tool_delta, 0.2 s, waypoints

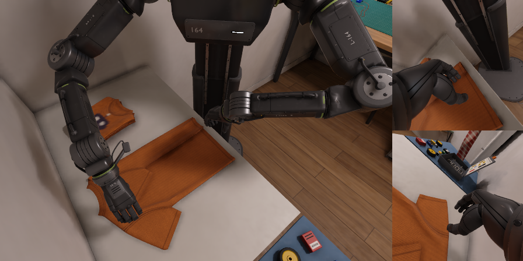R -181 616 207, 5 100 -5, 61 -7 -79, 38, tips 13 14 104, 18 65 105, 3 65 105, -11 65 102, -23 67 92. L 80 615 491, 4 100 -5, 61 -6 -79, 38, tips 12 -14 104, 18 -64 105, 3 -64 105, -10 -65 103, -23 -67 92. Base. Camera 738, -1 79 61, 100 1 0

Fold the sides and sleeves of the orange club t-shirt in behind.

R514547502503500500499t500500500i500500500m500500500l500500500 L501534502503500500501t500500500i500500500m500500500r500500500l500500500 B500500500
